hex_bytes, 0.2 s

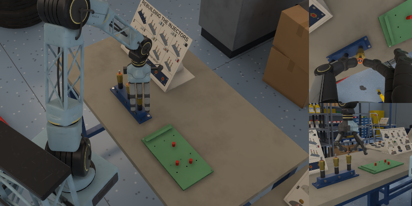R -65 1279 1216, -1 100 1, 7 1 -100, 12, tips 0 -20 158, 30 102 174, 0 16 160, -30 96 176. Camera 1434, 0 74 67, 100 0 0

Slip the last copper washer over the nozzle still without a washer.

8017FD83D800800800FFF800800800800800800800800800800800800
